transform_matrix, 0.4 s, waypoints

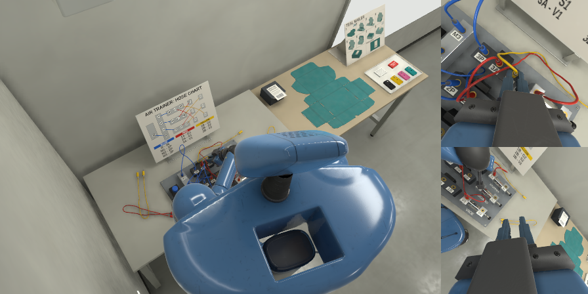R 434 -279 300, 60 30 -74, 79 -37 50, 22. L 561 13 72, 42 44 -79, 73 -69 0, 11. Base. Camera -262 286 1586, 49 -20 -85, -32 -95 4
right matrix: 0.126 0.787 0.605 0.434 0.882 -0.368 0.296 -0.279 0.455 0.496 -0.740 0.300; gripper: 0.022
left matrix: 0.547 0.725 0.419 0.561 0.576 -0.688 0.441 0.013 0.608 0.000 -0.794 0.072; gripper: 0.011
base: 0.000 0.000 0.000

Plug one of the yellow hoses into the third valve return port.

left matrix: 0.546 0.725 0.419 0.561 0.577 -0.688 0.440 0.014 0.607 0.001 -0.795 0.065; gripper: 0.000
